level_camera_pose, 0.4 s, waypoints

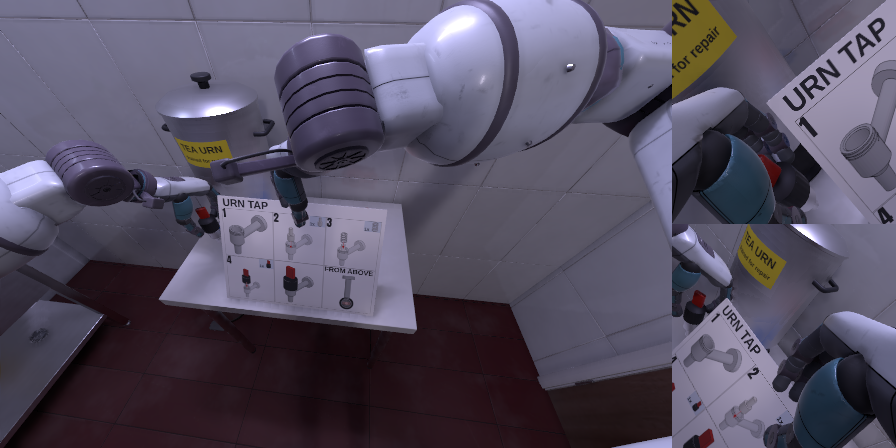R -79 294 313, -3 100 4, -40 -5 92, 36, tips 21 30 153, 33 86 154, 9 87 154. L -343 437 412, -1 100 -1, -31 -1 -95, 49, tips 21 -23 153, 34 -92 155, 9 -93 155. Base. Camera 628, 0 74 68, 100 0 0
R480573328497600504460495592036t500500500i500500500m500500500 L414609353499600499469499405049t500500500i500500500m500500500 B500500500

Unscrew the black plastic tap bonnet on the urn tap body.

R480573328496600505460494592037 L414609353500600499469499405042t500496500i500505500m500504500
